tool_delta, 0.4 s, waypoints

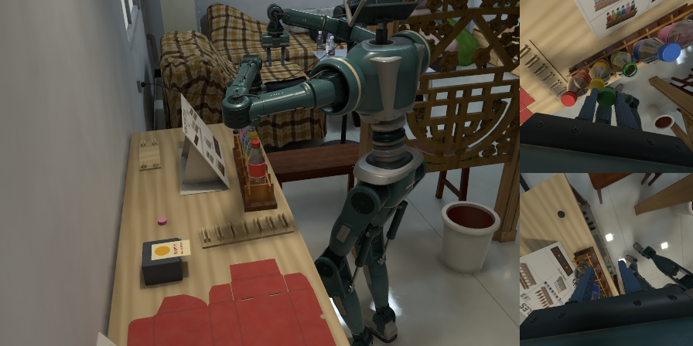R 45 589 2029, 0 100 0, 100 0 3, 42. L -47 684 1641, 1 100 0, 53 0 85, 30. Base. Camera 971, -2 48 88, 100 4 0

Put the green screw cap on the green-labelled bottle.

R500500500500500500500 L500500500500500500470 B509527421
